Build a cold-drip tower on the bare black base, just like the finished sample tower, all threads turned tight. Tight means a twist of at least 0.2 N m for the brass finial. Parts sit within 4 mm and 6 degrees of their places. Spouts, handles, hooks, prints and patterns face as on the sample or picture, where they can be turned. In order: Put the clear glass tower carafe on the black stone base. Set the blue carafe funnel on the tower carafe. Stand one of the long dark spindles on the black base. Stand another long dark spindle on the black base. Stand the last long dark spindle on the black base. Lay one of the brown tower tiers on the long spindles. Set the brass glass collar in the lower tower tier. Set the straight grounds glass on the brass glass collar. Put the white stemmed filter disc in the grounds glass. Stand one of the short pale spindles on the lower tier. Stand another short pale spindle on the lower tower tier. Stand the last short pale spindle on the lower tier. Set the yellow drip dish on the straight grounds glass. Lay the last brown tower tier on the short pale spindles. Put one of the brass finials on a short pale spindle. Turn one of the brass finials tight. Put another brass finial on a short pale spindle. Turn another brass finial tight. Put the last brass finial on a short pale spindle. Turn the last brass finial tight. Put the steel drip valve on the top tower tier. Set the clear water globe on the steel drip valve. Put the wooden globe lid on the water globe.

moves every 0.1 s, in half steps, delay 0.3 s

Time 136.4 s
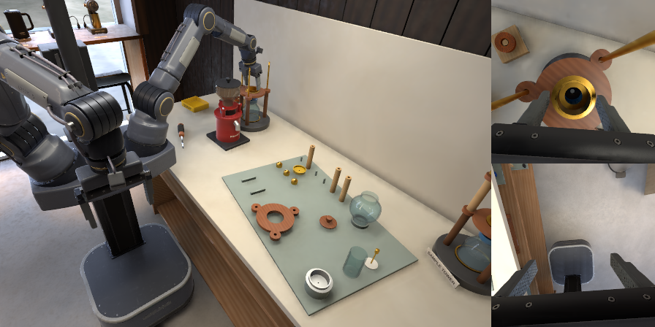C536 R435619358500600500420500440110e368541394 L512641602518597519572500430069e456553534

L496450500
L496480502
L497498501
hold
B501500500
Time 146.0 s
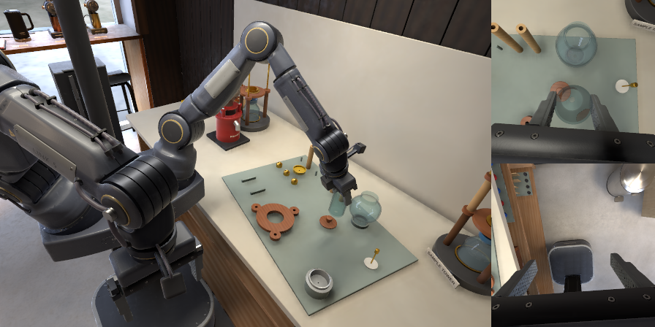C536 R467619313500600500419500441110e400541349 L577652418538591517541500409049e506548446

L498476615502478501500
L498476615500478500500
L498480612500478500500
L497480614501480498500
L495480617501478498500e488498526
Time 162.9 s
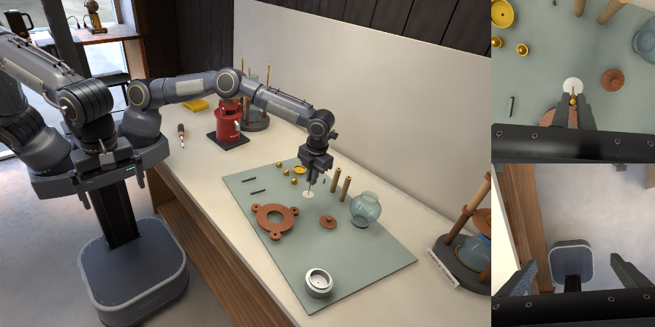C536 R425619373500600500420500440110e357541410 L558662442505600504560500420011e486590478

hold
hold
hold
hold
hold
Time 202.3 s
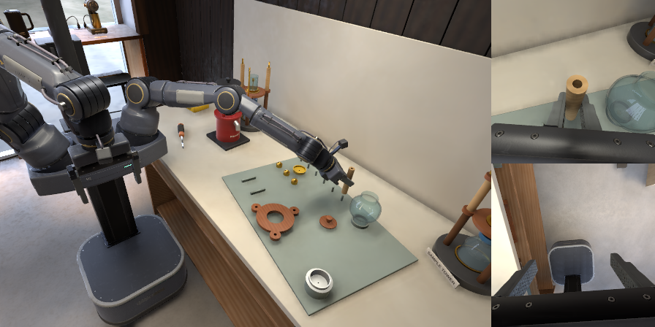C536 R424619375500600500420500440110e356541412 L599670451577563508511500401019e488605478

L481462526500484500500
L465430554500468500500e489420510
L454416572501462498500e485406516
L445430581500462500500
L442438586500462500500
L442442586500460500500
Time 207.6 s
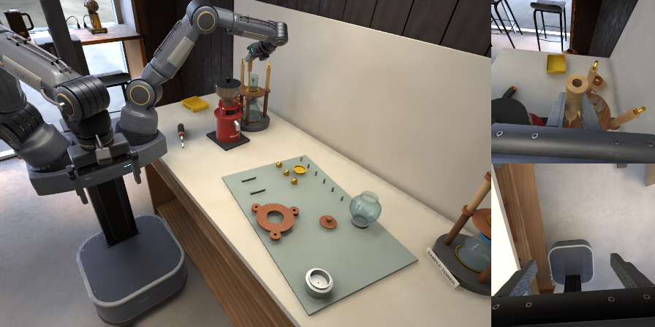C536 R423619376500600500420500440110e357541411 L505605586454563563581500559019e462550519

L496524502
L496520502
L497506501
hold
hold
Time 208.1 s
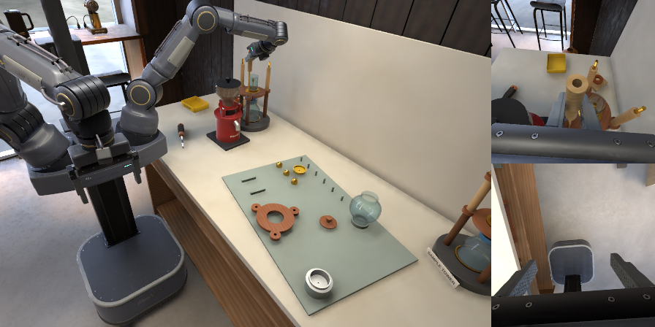C536 R423619375500600500420500440110e356541411 L505607586454563562581500559019e462550519

L497524501
L497550501e511512505
L496562500e516516505
L497560498e517518504
L498558499e519518500
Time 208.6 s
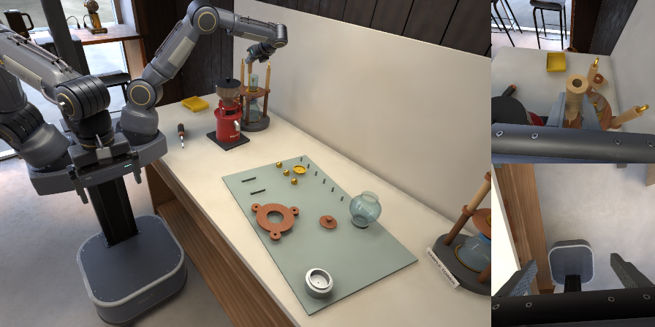C536 R423619375500600500420500440110e356541411 L505610586454563562581500559019e464551519

L497560501e521520501
L498560499e521522501
L497560498
L498548499
L498534499
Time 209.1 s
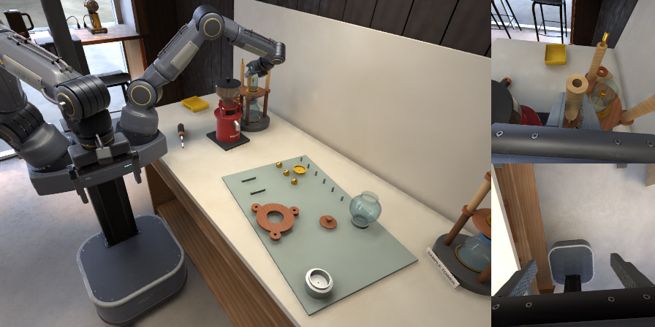C536 R424619375500600500420500440110e356541411 L505627586454563562581500559019e468556519

L498516499
hold
hold
L498498499501500498513
hold
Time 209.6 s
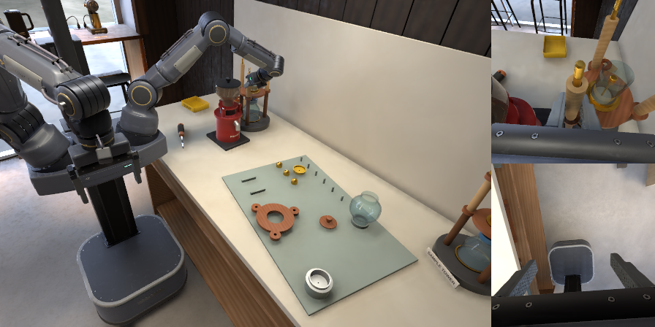C536 R424619376500600500420500440110e356541411 L505637586454563562581500559019e471559520

hold
hold
L498494499
L510478480
L527464458500502500500
L539478439495514497500
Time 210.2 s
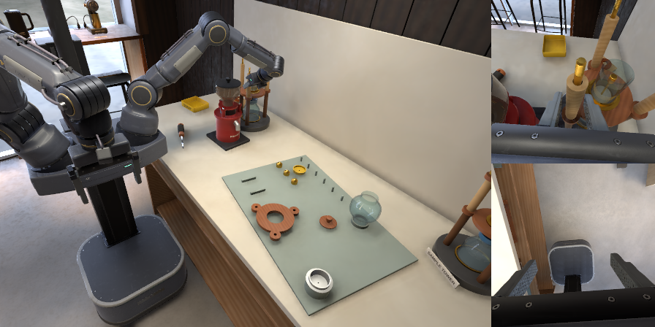C536 R424619375500600500420500440110e356541411 L505637585454563562581500559032e471559519

L544504431488526492500
L544524428485532493500
L545532427484534492500
L546534425483534494500
L546534425483536494540e497494493
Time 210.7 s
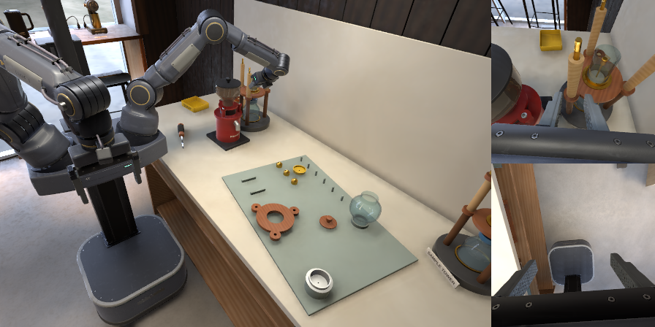C536 R424619375500600500420500440110e356541411 L514634572465568564587500549032e469556514

L544538424483536494540e500498496
L544538424482534495540
L545536422481534497540
L544536424482534498540
L543536423482534498528
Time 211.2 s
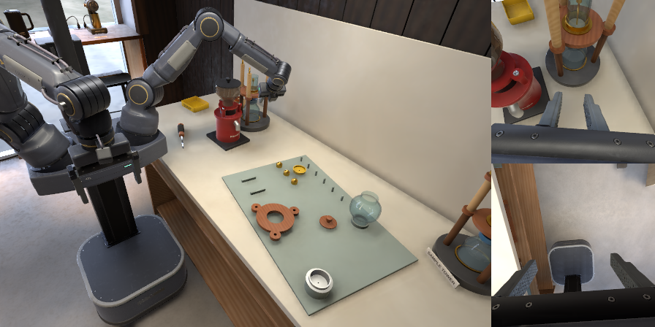C536 R424619376500600500420500440110e356541411 L527644552489579560598500518032e468555512

L544538421481536500500
L541536424482534503500
L543536423482534503500
L541536422482534503500
L541536422482536505500e525534502
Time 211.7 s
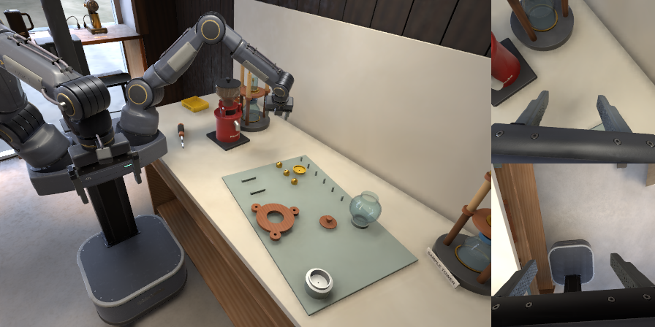C536 R424619375500600500420500440110e356541411 L539654531506588548599500487073e472558509

L541538422482536505500e529542502
L539538425484534506500e530544498
L537538424484534506500e532550494
L535538423485534509500
L536542426485534509500
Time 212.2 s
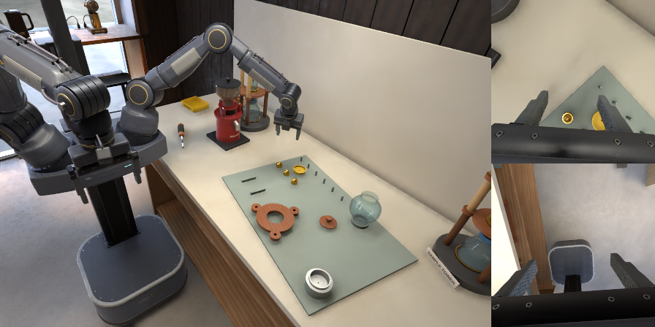C536 R424619376500600500420500440110e356541412 L551664511514594530590500457074e479568508

L533542431485532509500
L518526461491520506500
L505508484
L498496499
hold
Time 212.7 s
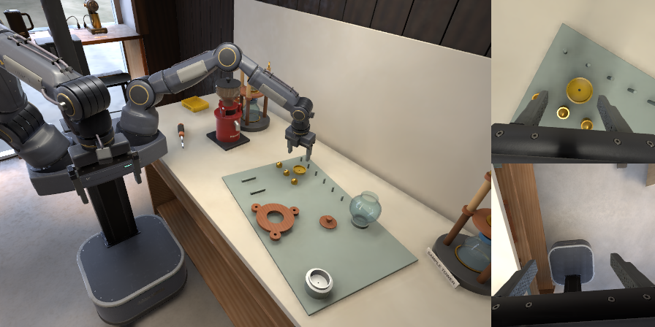C536 R424619375500600500420500440110e356541412 L560675492512598513573500432074e487583505

hold
hold
L501540506
L503580509
L503582509
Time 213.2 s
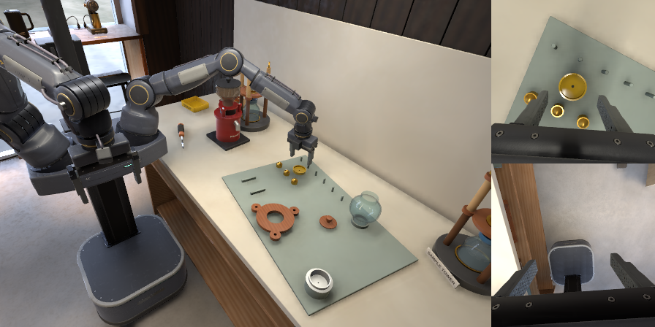C536 R424619375500600500420500440110e356541412 L561676491512599513573500431074e487583505

L502554504
L499526502
hold
hold
L497496501500500500460
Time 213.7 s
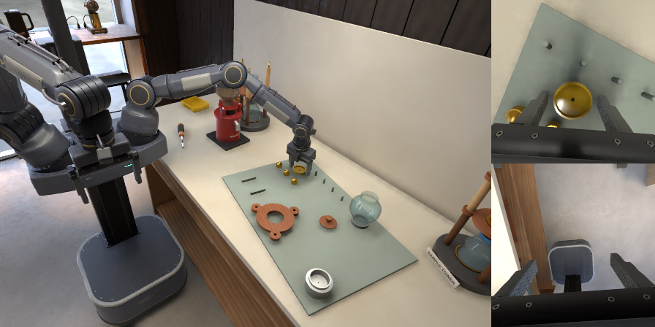C536 R424619375500600500420500440110e356541412 L562692492511599513573500431074e490594504

L497498501500500500460
L497498501500500500460
hold
L497496501500500500460
L497496501500500500490
L497492501499500497490
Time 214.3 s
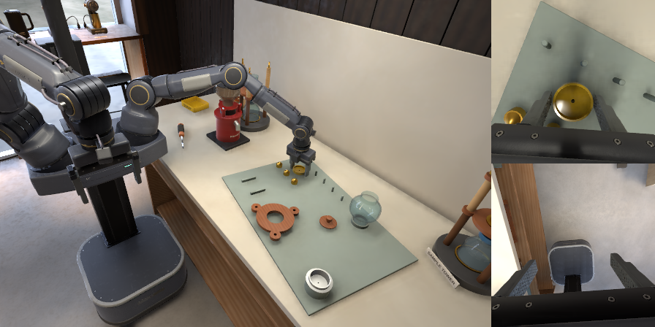C536 R424619375500600500420500440110e356541412 L562692492511599513573500431056e490594504

L497468501499500497490
L497446501500500500500
L498456499
hold
hold
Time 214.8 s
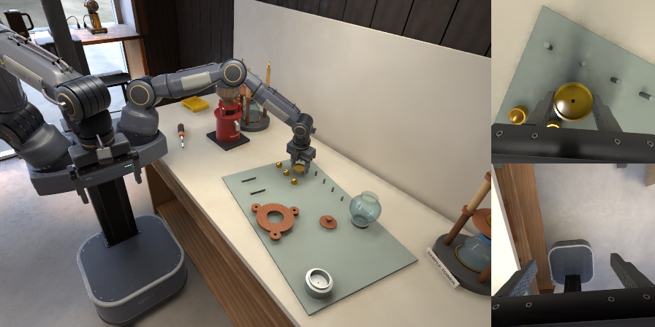C536 R424619376500600500420500440110e356541412 L562686493512598512573500431055e489590505

L496498500
hold
hold
hold
L490468534
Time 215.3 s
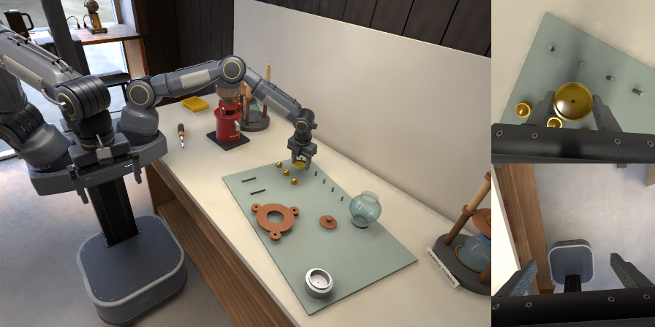C536 R424619375500600500420500440110e356541412 L562684492512599512573500431055e489589505

L481438566
L476424585e471438560
L475430586
L476432589
L476434585
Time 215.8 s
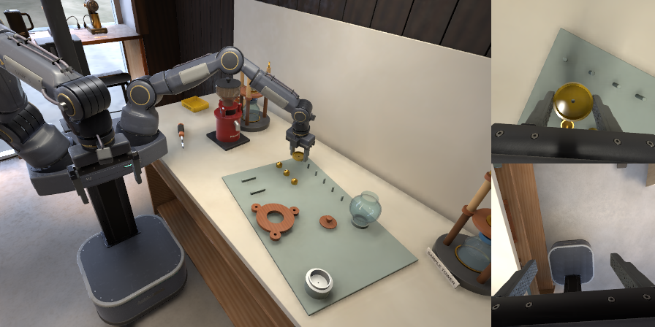C536 R423619376500600500420500440110e356541412 L559675503512598512573500431055e485579512

L475434586
L475436586
L476434589
L474436588
L472438589
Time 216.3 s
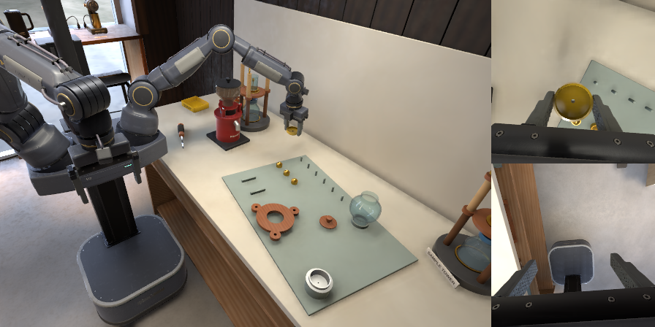C536 R423619375500600500420500440110e356541411 L554658526512598512572500431055e475567524

L470440588
L466442590
L463446590e465480532
L459450590
L455452592
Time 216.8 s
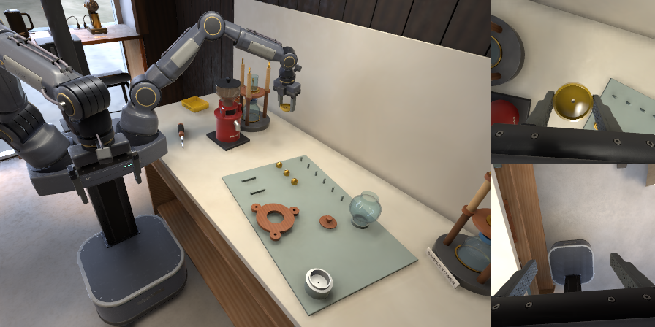C536 R424619375500600500420500440110e356541411 L547642550512599512572500431055e466559532

L452456590
L447462590
L441466588
L437470590
L434476588
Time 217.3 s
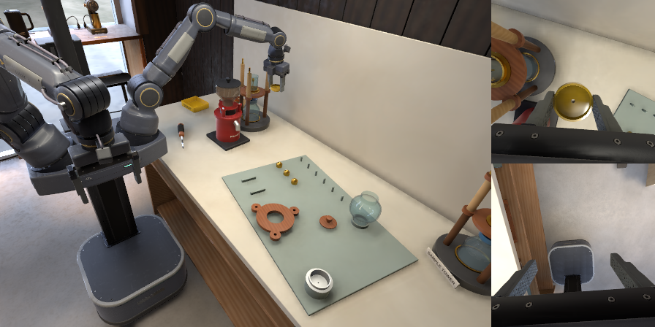C536 R423619375500600500420500440110e356541411 L535630574512599512572500431055e457554539

L429480588
L426486581
L428490575e473496523
L453496548
L480498520
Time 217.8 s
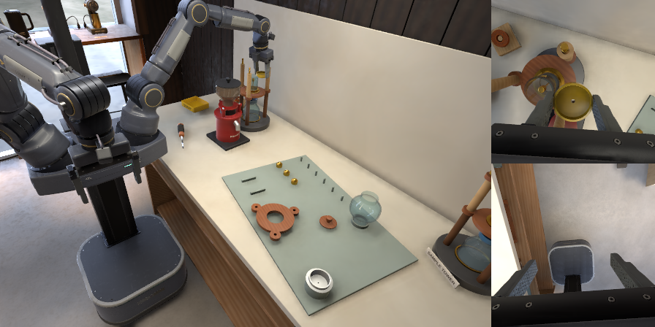C536 R424619376500600500420500440110e356541411 L518625597512598513572500431055e450551543

hold
hold
hold
hold
L498506499
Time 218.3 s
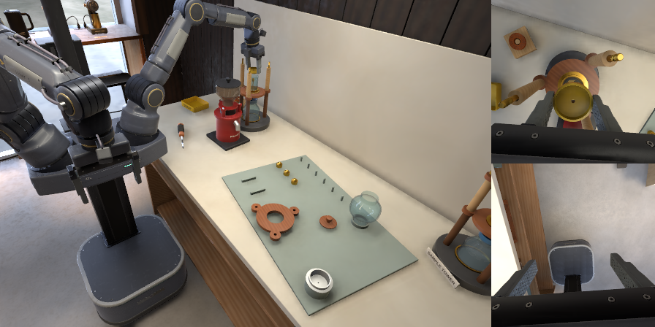C536 R424619375500600500420500440110e357541411 L513625603512599513573500431055e447551546

L498514499
L498520499
L497518501
L497510501
L494502501
L496500500
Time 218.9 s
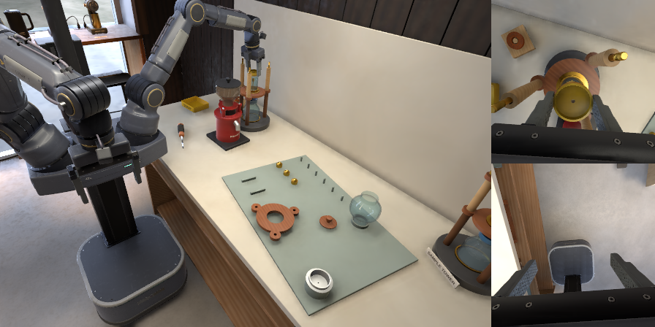C536 R424619376500600500420500440110e356541411 L513628603512599513572500431055e448551546

hold
L498502499
L497506501
hold
hold
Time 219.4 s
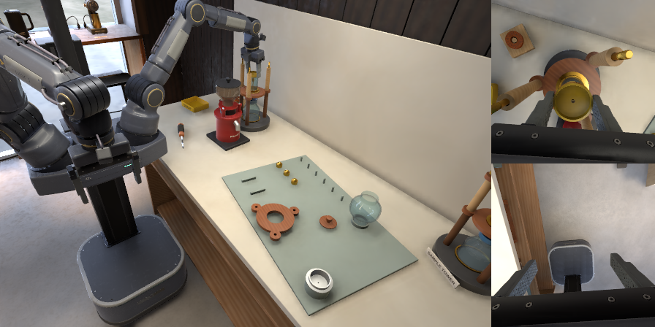C536 R423619375500600500420500440110e356541411 L513629603512598513573500431055e448552546

L496500500
hold
hold
hold
L497500501500500500512
hold
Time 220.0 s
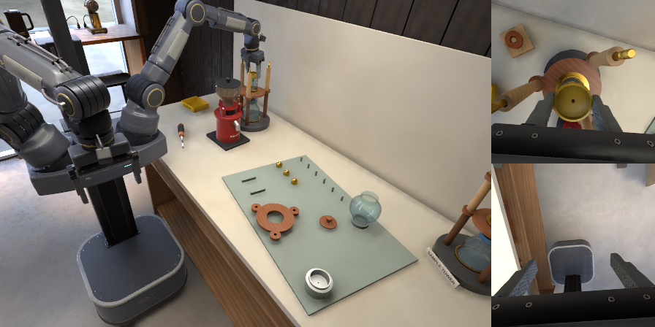C536 R423619375500600500420500440110e357541411 L513630603512598513573500431055e448552546

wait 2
L497492501
L498464496
L503440485
L528454456498504499500
L554484428498506499500
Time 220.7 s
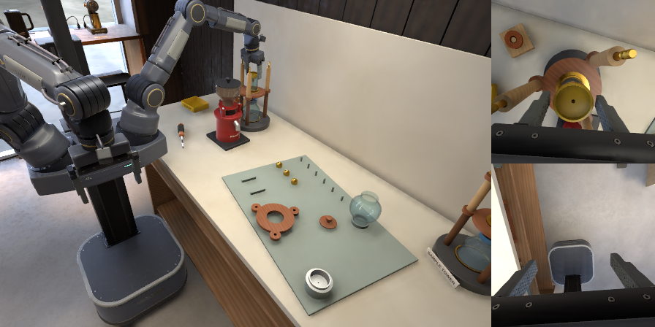C536 R424619376500600500420500440110e357541411 L513630602512599513573500431067e448551546

L563506410500508500500
L558512399500508500500
L548514395500508500500
L538516396500508500500
L531520392500508500500e509496482
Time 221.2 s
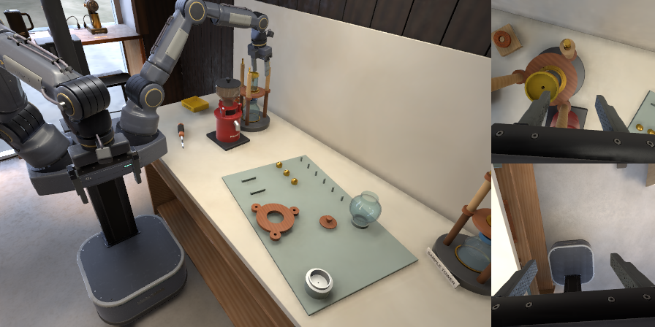C536 R424619376500600500420500440110e357541411 L524623586512599512569500428067e451549539

L525524390497508501487
L518524395497508501500
L516528389500508500500
L509528389500508500500
L504530391498508499500
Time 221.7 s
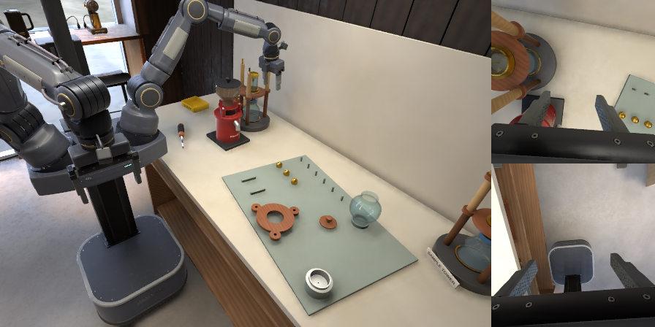C536 R423619376500600500420500440110e356541411 L533629558512599510564500423067e453548534

L501530391498508499500
L498532392500506500500
L494532391500506500500
L490534389499508502500e524512482
L490534394499508502500
